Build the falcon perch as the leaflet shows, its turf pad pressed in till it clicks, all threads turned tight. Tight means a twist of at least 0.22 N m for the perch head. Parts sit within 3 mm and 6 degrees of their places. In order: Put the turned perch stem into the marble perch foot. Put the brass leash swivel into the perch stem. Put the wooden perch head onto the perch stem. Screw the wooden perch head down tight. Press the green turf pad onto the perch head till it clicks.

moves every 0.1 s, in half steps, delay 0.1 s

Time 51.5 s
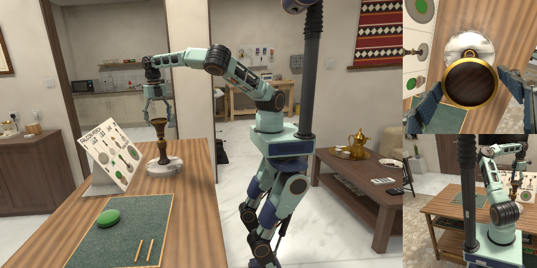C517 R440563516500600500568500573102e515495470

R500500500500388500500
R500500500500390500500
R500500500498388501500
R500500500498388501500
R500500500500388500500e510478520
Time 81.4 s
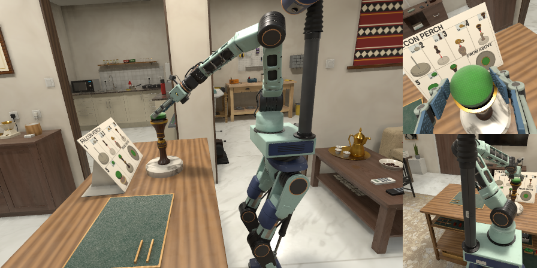C517 R441552516423562516521500598076e561475457

R499510498
R502510499
R500512500
R500512500
R499512498
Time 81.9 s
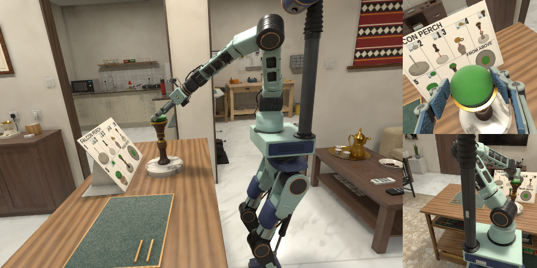C517 R441555516423561517521500598076e559477455

R501514497
R501518497
R499522498
R499528498
R499530498
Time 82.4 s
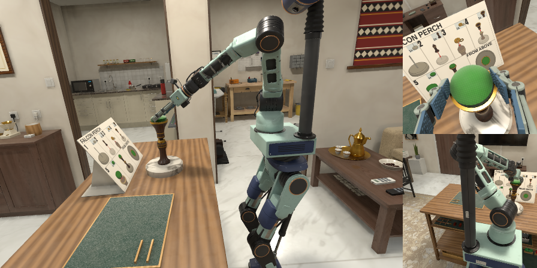C517 R441556516422560517521500598076e558479453

R497502499499500498500
R497502499500500496500
hold
hold
hold
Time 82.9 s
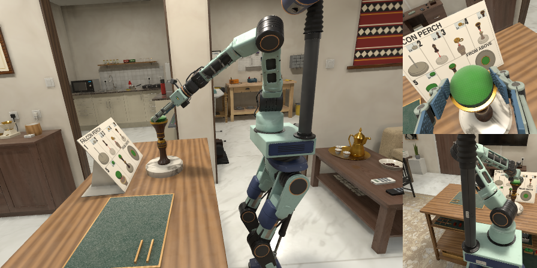C517 R441556516422560517521500598076e559478454

hold
R498498496500498496500
R498494496
R500492496
hold
hold
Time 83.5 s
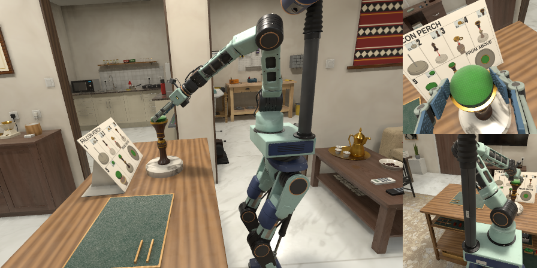C517 R441556516423562517521500598076e559476456

R502498499500500500500
hold
hold
hold
R502500499
hold
hold
hold
R500500500
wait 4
R500500500500500500528
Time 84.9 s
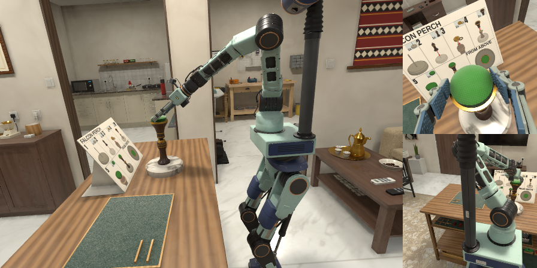C517 R441556516423562517521500598076e559476456

hold
hold
hold
hold
hold
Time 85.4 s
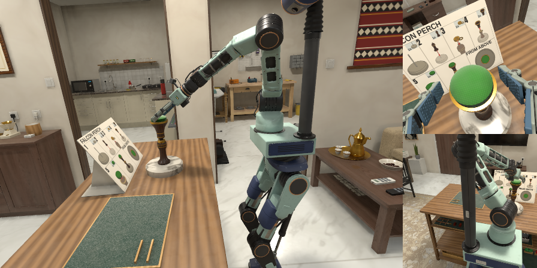C517 R441556516423562517521500598104e559476456

R506494498
R515482494
R528470490501498502500
R543460489
R554452488500500500500e582486505
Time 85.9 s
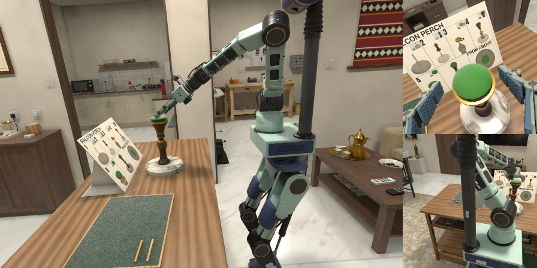C517 R446551515422561516520500598104e565474457

R560446488e585506486
R559446486
R553452487
R542464491
R526478496
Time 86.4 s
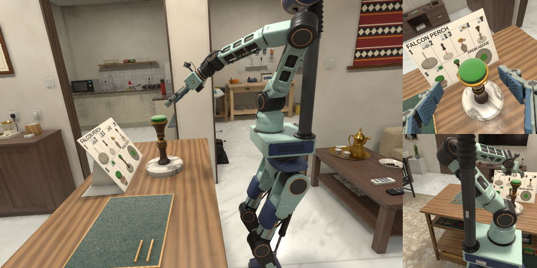C517 R461537511422561516520500598104e586477453

R514486498
hold
hold
hold
hold
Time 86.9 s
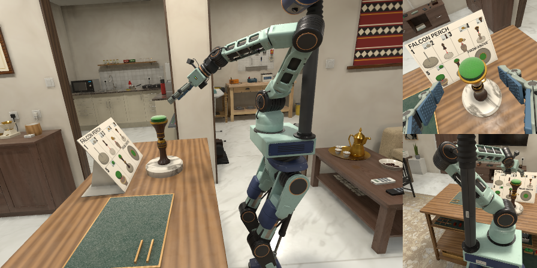C517 R464535511422561516520500598104e590480450

hold
hold
hold
hold
hold
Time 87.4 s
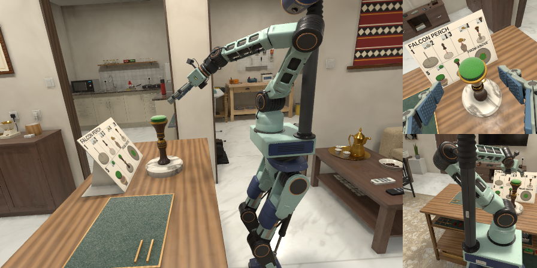C517 R464535511423561516520500598104e590480450

hold
hold
hold
hold
hold
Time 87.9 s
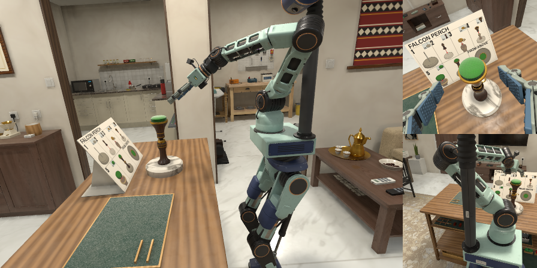C517 R464535511423561516520500598104e590480450

done
